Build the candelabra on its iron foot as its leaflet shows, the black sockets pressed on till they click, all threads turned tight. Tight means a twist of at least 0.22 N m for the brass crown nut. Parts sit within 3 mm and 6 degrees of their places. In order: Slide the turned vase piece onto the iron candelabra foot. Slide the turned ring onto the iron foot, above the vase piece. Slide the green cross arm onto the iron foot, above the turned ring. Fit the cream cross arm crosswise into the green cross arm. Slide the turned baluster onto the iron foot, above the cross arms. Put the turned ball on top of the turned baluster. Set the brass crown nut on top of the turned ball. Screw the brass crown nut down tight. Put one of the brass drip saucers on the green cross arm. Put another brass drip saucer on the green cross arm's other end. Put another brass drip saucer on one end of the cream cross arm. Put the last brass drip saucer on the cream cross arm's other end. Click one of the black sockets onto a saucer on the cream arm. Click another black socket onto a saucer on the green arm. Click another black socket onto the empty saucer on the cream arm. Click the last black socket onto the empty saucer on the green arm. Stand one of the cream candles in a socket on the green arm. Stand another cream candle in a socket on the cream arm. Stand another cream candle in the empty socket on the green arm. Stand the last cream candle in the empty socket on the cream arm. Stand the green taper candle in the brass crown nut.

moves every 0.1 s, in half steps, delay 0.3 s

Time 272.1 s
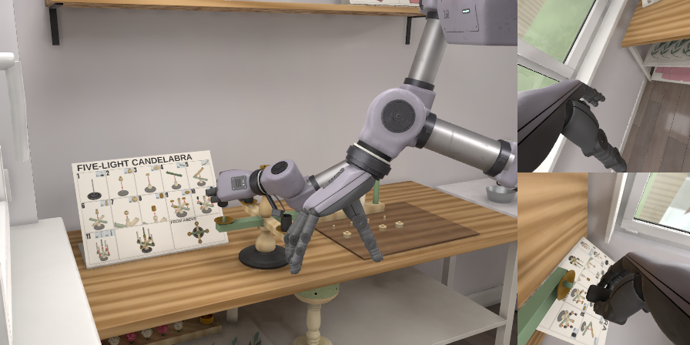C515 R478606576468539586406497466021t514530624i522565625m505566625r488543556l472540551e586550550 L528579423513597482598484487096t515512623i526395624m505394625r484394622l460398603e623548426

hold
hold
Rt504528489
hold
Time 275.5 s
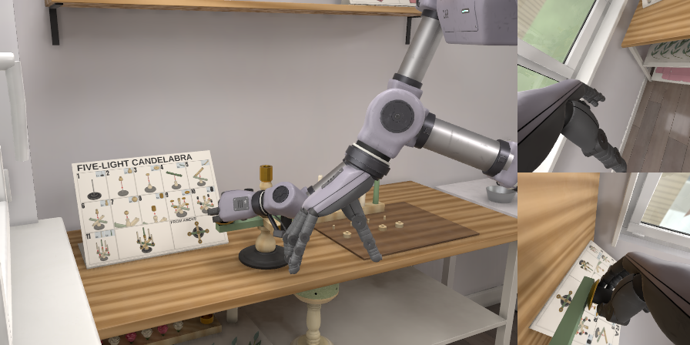C515 R479617576467540585406495466020t508530623i522566625m505566625r488543556l472540551e580548553 L527579424513597482598484487096t515512623i526395624m505394625r484394622l460398603e623548426

R506504501
R500496502
R496490503
R496490503
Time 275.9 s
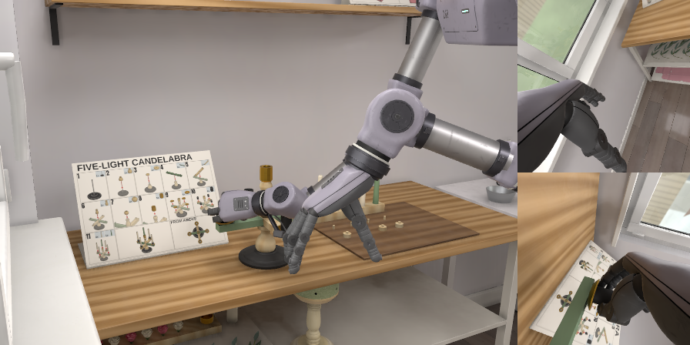C515 R479617576467541585406496466021t508530623i522566626m505566625r488543556l472540551e581548552 L528579424513597482598484487096t515512623i526395624m505394625r484394622l460398603e623548426

Rt507535484i498479492m500484492
Rt506536484i498478492
Rt506538482i498477491m500483492
hold
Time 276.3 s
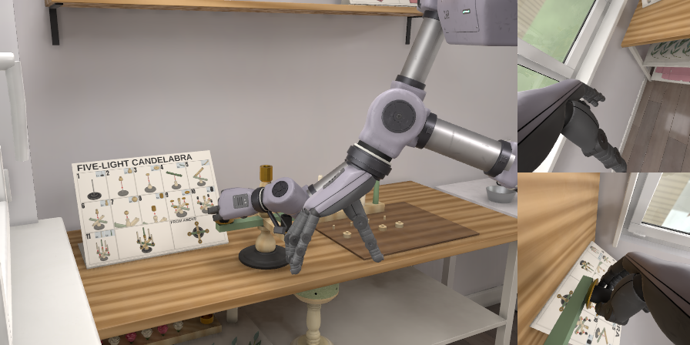C515 R479616577468542585406497466021t511530623i522566626m505565625r488543556l472540551e582549552 L528579423513597482598484487096t515512623i526395624m505394625r484394622l460398603e623548426

R496498503
R496502503t505529488i499483494m500487494
Rt502511497i500494498m500496498
Rt501500500i500501500m500501500
hold
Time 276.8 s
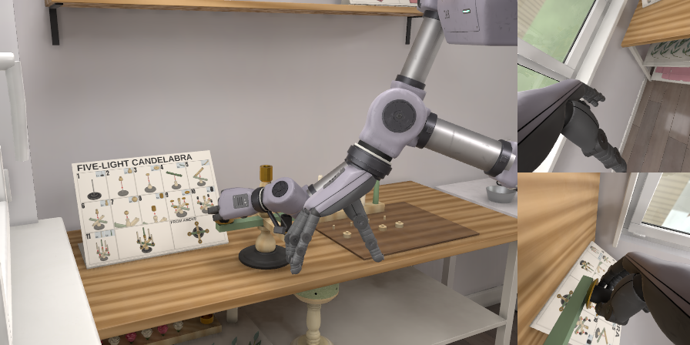C515 R479616577468542585406497466021t510529623i522566626m505565625r488543556l472540551e581548552 L528579423513597482598484487096t515512623i526395624m505394625r484394622l460398603e623548426

R498500502500500500500t500501500i500501500m500501500
R498502500t500501500i500501500m500501500
Rt500499499i500503500m500503500
Rt501495499i500504500m500505500r500499503l500499502
